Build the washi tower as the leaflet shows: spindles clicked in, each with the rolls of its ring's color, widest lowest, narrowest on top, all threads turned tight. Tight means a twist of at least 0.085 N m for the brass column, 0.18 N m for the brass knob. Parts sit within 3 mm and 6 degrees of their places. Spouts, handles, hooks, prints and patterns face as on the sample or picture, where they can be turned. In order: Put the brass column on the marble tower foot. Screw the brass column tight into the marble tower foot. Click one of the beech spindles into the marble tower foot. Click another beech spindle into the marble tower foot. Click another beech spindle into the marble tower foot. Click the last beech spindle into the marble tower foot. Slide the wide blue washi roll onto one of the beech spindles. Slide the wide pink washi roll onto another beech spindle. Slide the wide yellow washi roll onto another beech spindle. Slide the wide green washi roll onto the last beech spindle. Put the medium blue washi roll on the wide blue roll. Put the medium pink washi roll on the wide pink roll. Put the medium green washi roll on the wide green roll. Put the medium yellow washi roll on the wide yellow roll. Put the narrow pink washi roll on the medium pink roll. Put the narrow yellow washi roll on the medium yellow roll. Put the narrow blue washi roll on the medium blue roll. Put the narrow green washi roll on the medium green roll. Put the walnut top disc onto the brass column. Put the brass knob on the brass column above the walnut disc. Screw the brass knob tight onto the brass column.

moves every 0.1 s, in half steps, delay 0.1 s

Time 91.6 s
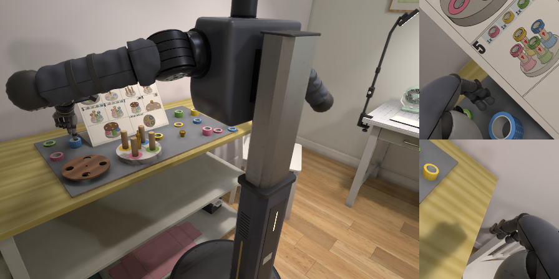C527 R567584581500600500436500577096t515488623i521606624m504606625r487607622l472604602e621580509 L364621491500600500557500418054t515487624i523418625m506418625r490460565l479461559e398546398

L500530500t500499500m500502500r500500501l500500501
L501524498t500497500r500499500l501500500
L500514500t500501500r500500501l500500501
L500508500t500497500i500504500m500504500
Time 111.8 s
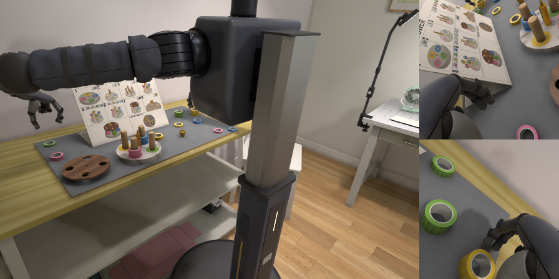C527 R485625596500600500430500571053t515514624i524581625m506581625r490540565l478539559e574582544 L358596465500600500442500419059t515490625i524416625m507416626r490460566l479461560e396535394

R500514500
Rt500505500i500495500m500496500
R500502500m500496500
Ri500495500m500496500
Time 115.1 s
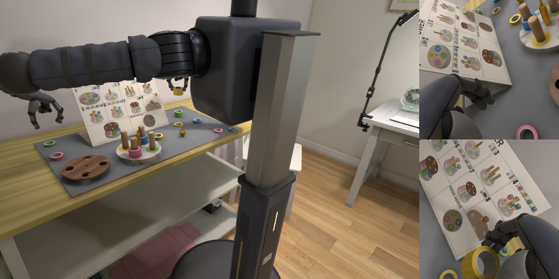C527 R464583546500600501402500518041t515518624i524574625m506574625r490542558l478541553e554575551 L358596465500600500442500419059t515490625i524416625m507416626r490460566l479461560e396535394

R449500407497476501500
R447504408497476501500
R446506410500476500500
R444508411500476500500
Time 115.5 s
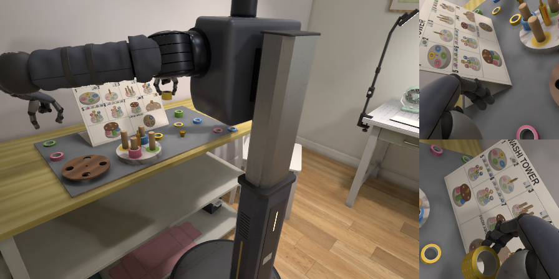C527 R452584526500600500400500499041t515518624i524574625m506574625r490542558l478541553e540576546 L358596465500600500442500419059t515490625i524416625m507416626r490460566l479461560e396535394

R444510411499474502500
R443514413499474502500
R442518415500476500500
R441520416500476500500
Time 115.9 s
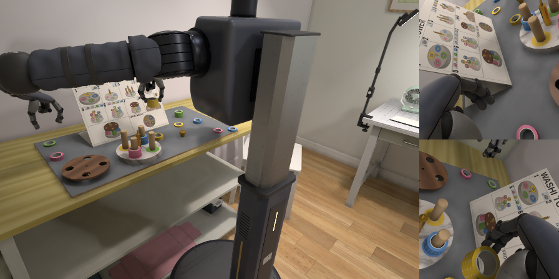C527 R440586507500600500402500480041t515518624i524574625m506574625r490542558l478541553e526576539 L358596465500600500442500419059t515490625i524416625m507416626r490460566l479461560e396535394

R440522418499476502500
R440526418499476502500t502507499r499501499e442480471
R442530424499476502500e445460490 Le499492502
R450530441501480503500e454454498
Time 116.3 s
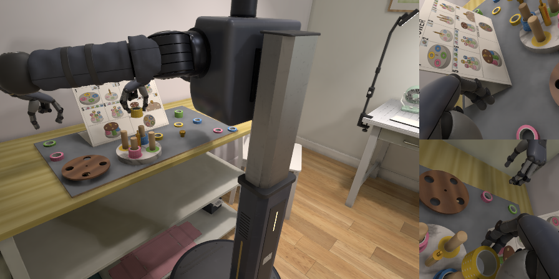C527 R427592488501600500407501462041t516518624i524574625m506574625r490542557l478541553e513572532 L358596465500600500442500419059t515490625i524416625m507416626r490460566l479461560e396534394

R462528455499484502500e465458499
R476524474499490502500e478472501
R489520488499494502500e492486502
hold
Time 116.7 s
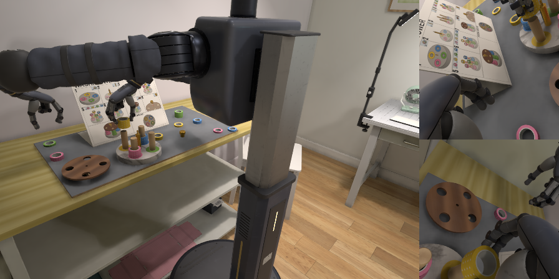C527 R420598480500600500412500453041t516518624i524574625m506574625r490542557l478541553e508565532 L358596465500600500442500419059t515490625i524416625m507416626r490460566l479461560e396534394

hold
R502500501
hold
Rt499507499i499495500m500497499
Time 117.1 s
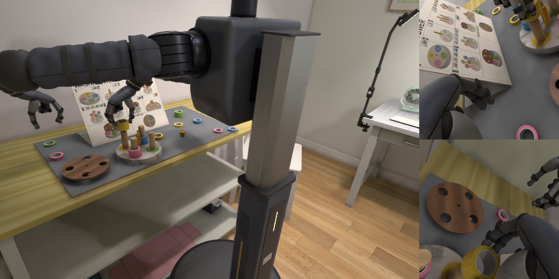C527 R420599480500600500412500452041t516518624i524574625m506574625r490542557l478541553e508565532 L358596465500600500442500419059t515490625i524416625m507416626r490460566l479461560e396534394

R501502503
R500504504e499490509
R500506504e499484513
R501506503e500484512
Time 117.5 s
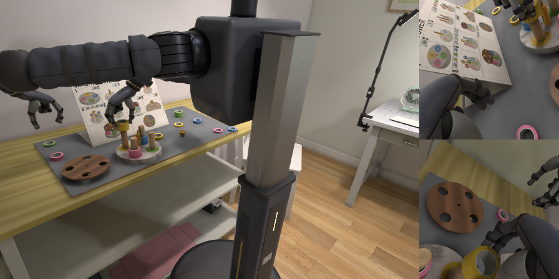C527 R419599480500600500412500452041t515518624i524574626m506574625r490542557l478541553e508564534 L358596465500600500442500419059t515490625i524416625m507416626r490460566l479461560e396534394

R501514503e500490507
R502520501e500492507
R502526501e500490507
R500530500e499486509
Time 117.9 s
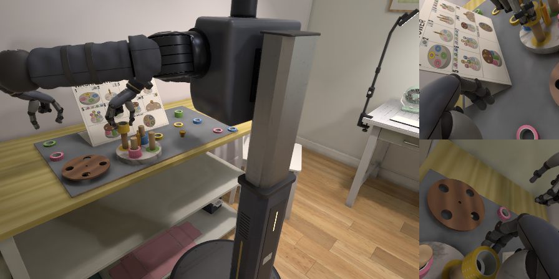C527 R420603480500600500412500452041t515518624i524574626m506574625r490542557l478541553e508561535 L358596465500600500442500419059t515490625i524416625m507416626r490460566l479461560e396534394

R500540500e499490506 L500500500
R500546500
R500548500
R503548499
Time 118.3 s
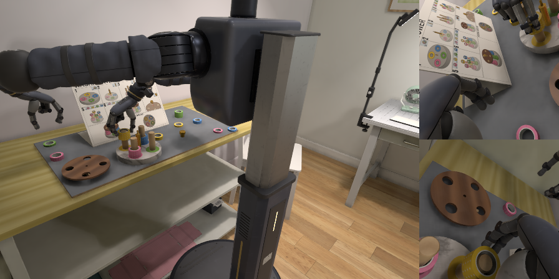C527 R419612481500600500412500452041t515518624i524574626m506574625r490542557l478541553e508562535 L358596465500600500442500419059t515490625i524416625m507416626r490460566l479461560e396534394

R503540499
R500528500
R500518500
R500510500t501505499i499497499m500498499
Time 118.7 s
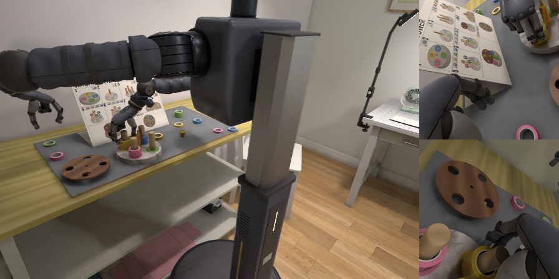C527 R420620480500600500412500452041t515518624i524574626m506574625r490542557l478541553e509566534 L358596465500600500442500419059t515490625i524416625m507416626r490460566l479461560e396534394

R500504500t500501500i500499500m500499500
Rt500499500i500501500m500501500
Rt500498500i500503500m500503500
Rt500497500i500504500m500504500
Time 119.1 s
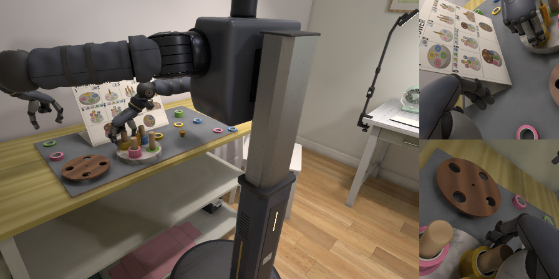C527 R419621480500600500412500452043t515517624i524575626m506575625r490542557l478541553e509566533 L358596465500600500442500419059t515490625i524416625m507416626r490460566l479461560e396534394

Rt500496500i500505500m500505500r500500501
Ri500505500m500504500r500500502l501498503
Ri500503500m500503500r501497504l500499503
R502494501r500498506
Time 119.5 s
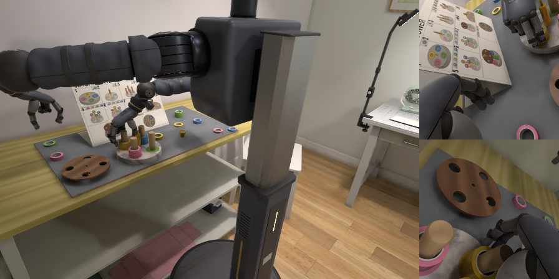C527 R419621480500600500412500452053t515513624i524581626m506580625r490542559l479540554e509566533 L358596465500600500442500419059t515490625i524416625m507416626r490460566l479461560e396534394

R502476501l500500502
R500454500r500501503
R500430500r500500502l500500502
R505416503t500497500i500502500m500503500r500500502e492454524
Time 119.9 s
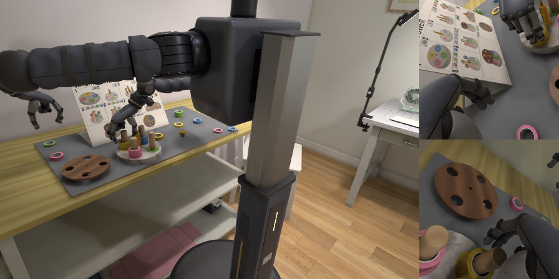C527 R420614480500600500412500452054t515512624i524581626m506581625r490540564l478540557e508562535 L358596465500600500442500419059t515490625i524416625m507416626r490460566l479461560e396534394

R523420519l500500502e507444542
R544434539500502500500e532456555
R564458561
R574478574l501499501
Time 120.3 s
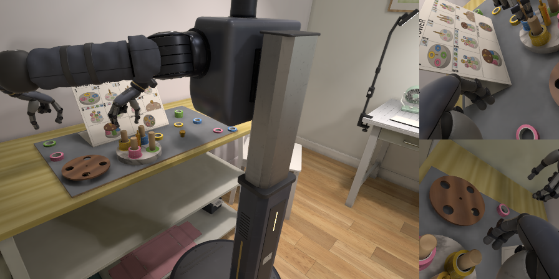C527 R426598486499600500412499453059t515510624i524583626m506584625r490540566l478540559e515554546 L357596465500600500442500419059t515490625i524416625m507416626r490460566l479461560e396534395

R574492581499502497500
R569496585
R564500590
R560502594500502500500e587488538
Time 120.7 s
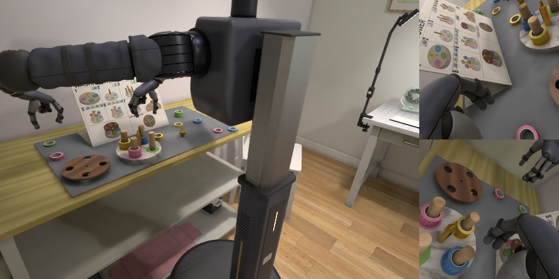C527 R441596504500600500411500454059t515510624i524583626m506584625r490540566l479539560e533553558 L358596465500600500442500419059t515490625i524416625m507416626r490460566l479461560e396534395

R554504595e584486531
R550508597
R546510600
R541510601501502498500
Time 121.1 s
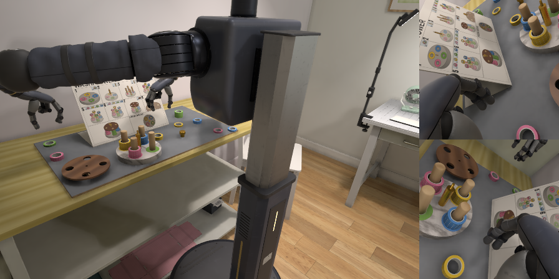C527 R453597525499600500411499455059t515510624i524583626m506584625r490540566l479539560e551551563 L358596465500600500442500419059t515490625i524416625m507416626r490460566l479461560e396534395

R535514602
R533516603
R526518606500502500500
R522520605
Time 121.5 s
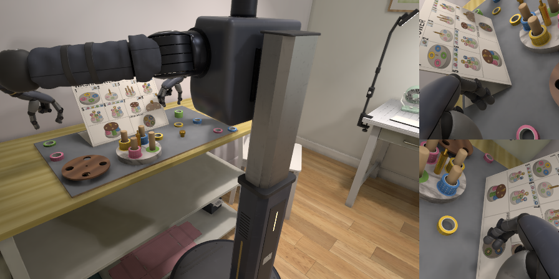C527 R460600547500600500410500456059t515510624i524583626m506584625r490540566l479539560e560550564 L358596465500600500442500419059t515490625i524416625m507416626r490460566l479461560e396534395

R517524605500502500500
R513528604
R506534605501502498500e475504499
R499540596e465506495
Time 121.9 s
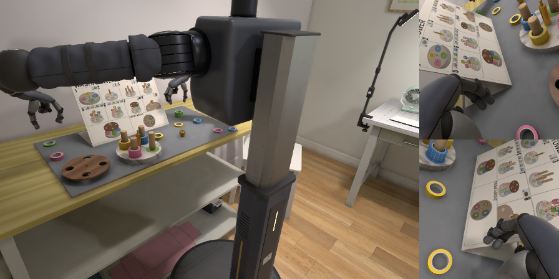C527 R464606570500600500410499457059t515510624i524583626m506584625r490540566l479539560e559552564 L358596465500600500442500419059t515490625i524416625m507416626r490460566l479461560e396534395

R496544578e459510494
R497544554
R498536529502502501500
R498524511
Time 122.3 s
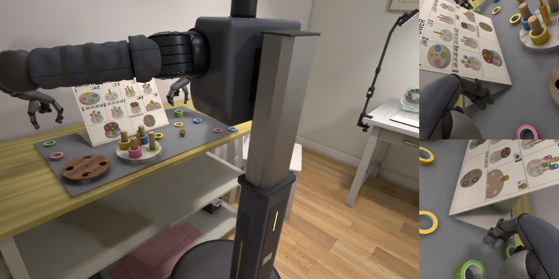C527 R463615585500600500409500458059t515510624i524583626m506584625r490540566l479539560e552555562 L358596465500600500442500419059t515490625i524416625m507416626r490460566l479461560e396534394

R501512503
hold
hold
hold
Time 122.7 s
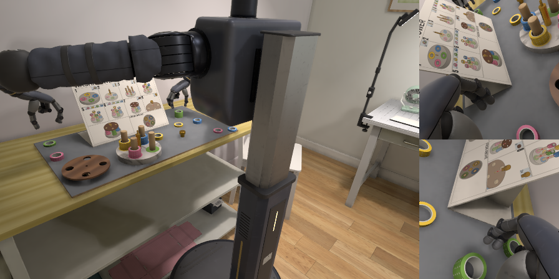C527 R463617586500600500409500458059t515510624i524583626m506584625r490540566l479539560e551555562 L358596465500600500442500419059t515490625i524416625m507416626r490460566l479461560e396534394

R498510499t500504500i500497499m500496500
R498520499t500505500i500498500m500498500r500500499l500500499
R498530499t500503500i500498500m500497500r500501500l501500500
R499532502t500503500i500498500r500501500l501500500
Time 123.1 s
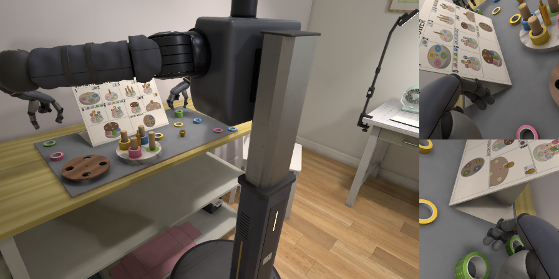C527 R462621586500600500409500458053t515513624i524581625m506581625r490540566l479539559e550557561 L358596465500600500442500419059t515490625i524416625m507416626r490460566l479461560e396534394

R500528500t500500501i500499500r500500501l500500501
R500522500t500499500
R500514500t500499500
R500508500t500504500i500496500m500496500
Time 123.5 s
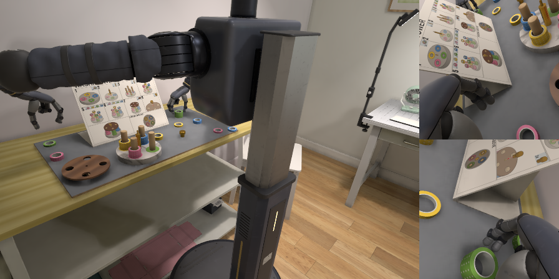C527 R462626586500600500409500458052t515513624i524580625m506580625r490540567l479539560e548559559 L358596465500600500442500419059t515490625i524416625m507416626r490460566l479461560e396534394

Rt500505500i500495500m500495500
Rt500505500i500495500
R501500498t500505500i500495500m500496500
Rt500499500i500499500m500496500
Rt500499500m500495500
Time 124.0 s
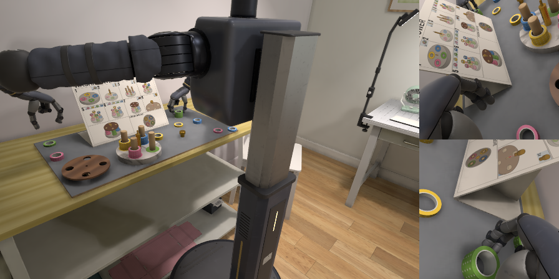C527 R462627586500600500409500458042t515518625i524575626m506575625r490540567l479539560e548560559 L358596465500600500442500419059t515490625i524416625m507416626r490460566l479461560e396534394

Rt500504499i500498500m500499500r500500499l500500499
Rt501511498i499496499m500499499r500500497l500500497
Rl501500497
R500496500i499496499m500497499r500500497
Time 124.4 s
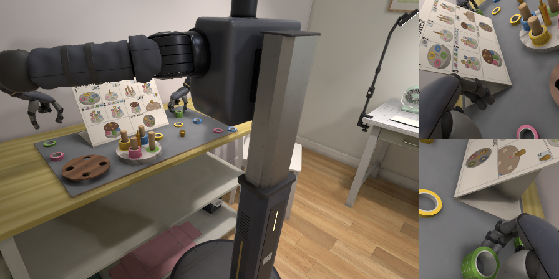C527 R462627586500600500409500458041t515518624i524575625m506574625r490540565l478539558e548560559 L358596465500600500442500419059t515490625i524416625m507416626r490460566l479461560e396534394

R500480500500498500500t500507499i500495499r500500497l501501498
R501458494500496500500r500500497l500500498
R502440473500488500500r500500497l500500498
R504432448500482500500r500500497l500500498e530470516
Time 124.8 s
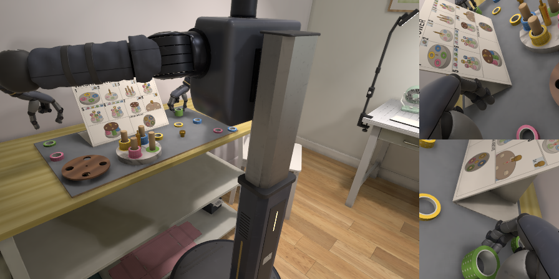C527 R463621585500600500410500456041t515519624i524575625m506574625r490540561l479540555e551557561 L358596465500600500442500419059t515490625i524416625m507416626r490460566l479461560e396534395

R504436425500476500500
R505444409498474499500
R502454398498474499500r500501499l500501499
R499460396500476500500
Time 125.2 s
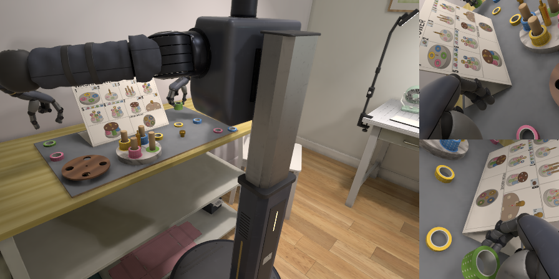C527 R463608568500600500419500441041t515519624i524575625m506574625r490540559l479540554e557553563 L358596465500600500442500419059t515490625i524416625m507416626r490460566l479461560e396534395

R496466394498474499500
R493468394498474499500r500501499l500501499e485490502
R489472392498474499500e476490501
R488476391500474500500
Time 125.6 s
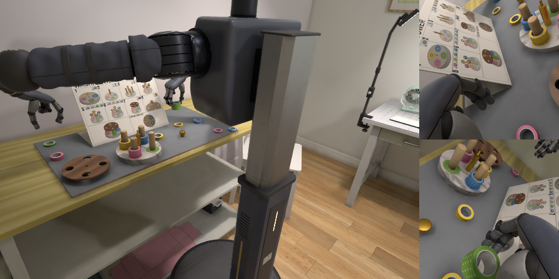C527 R462600545500600500432500427041t515519624i524574625m506574625r490541558l478541552e554551564 L358596465500600500442500419059t515490625i524416625m507416626r490460566l479461560e396534395

R487480393500474500500
R482480392497476501500
R479482393497476501500
R478486392500474500500
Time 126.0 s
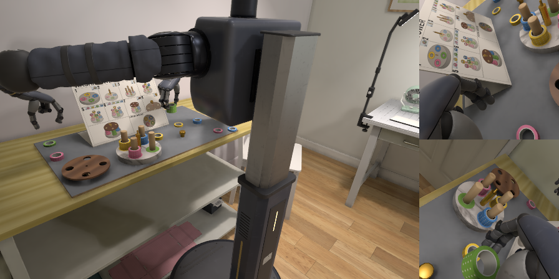C527 R459596521500600500447500415041t515519624i524574625m506574625r490541558l478542552e544552562 L358596465500600500442500419059t515490625i524416625m507416626r490460566l479461560e396534394

R476490391500474500500e427498478
R473494392498474499500e424500471
R469498394498474499500e419502464
R467502397499476502500
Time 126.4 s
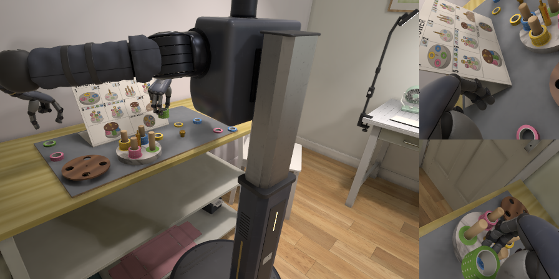C527 R454594498501600500465500406041t515519624i524574625m506574625r490541558l478542552e527552555 L358596465500600500442500419059t515490625i524416625m507416626r490460566l479461560e396534395

R469508413499480502500
R476516433500484500500
R485518460500488500500
R491516480499492502500
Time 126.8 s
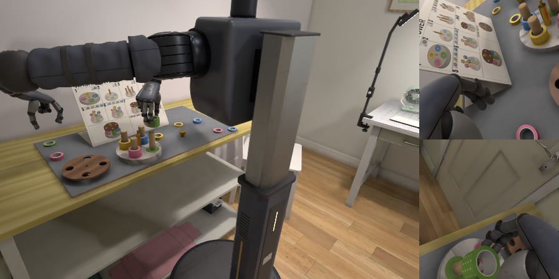C527 R448597481501600500478500402041t515519624i524574625m506574625r490541558l478542552e515554547 L358596465500600500442500419059t515490625i524416625m507416626r490460566l479461560e396534394

R497510493
hold
hold
hold
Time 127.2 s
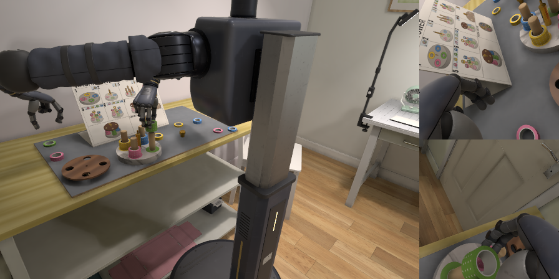C527 R447598479500600500481500402041t515519624i524574625m506574625r490541558l478542552e515555546 L358596465500600500442500419059t515490625i524416625m507416626r490460566l479461560e396534394

R499506502
R498512503
R499516502
R500520500
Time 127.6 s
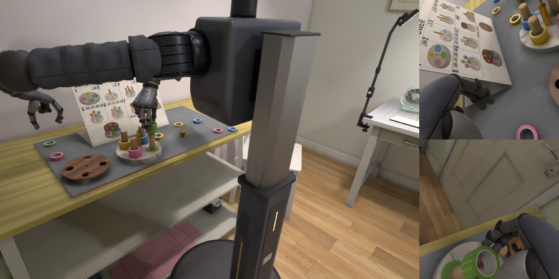C527 R447601479500600500481500402041t515519624i524574625m506574625r490541558l478542552e515556546 L358596465500600500442500419059t515490625i524416625m507416626r490460566l479461560e396534394

R502526501
R502530501
R502538501
R500546500
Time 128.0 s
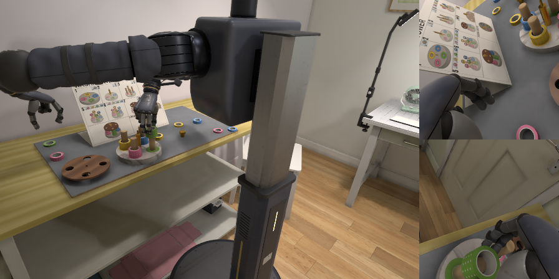C527 R447607480500600500481500402041t515519624i524574625m506574625r490541558l478542552e516559544 L358596465500600500442500419059t515490625i524416625m507416626r490460566l479461560e396534394

R500550500
R500548500e503516492
R500540500
R501530498
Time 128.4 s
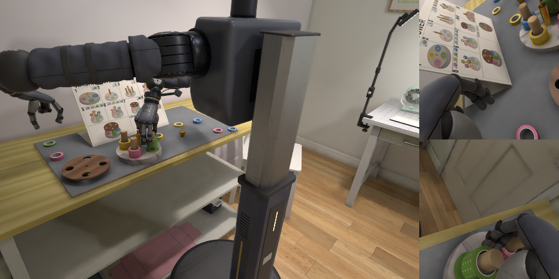C527 R447617480500600500481500402041t515519624i524574625m506574625r490541558l478542552e516563542 L358596465500600500442500419059t515490625i524416625m507416626r490460566l479461560e396534394

R502520501
R501512503t501505500i499496500r500501500
Rt500502500i500499500m500499500
Rt500499500i500501500m500501500r500499500
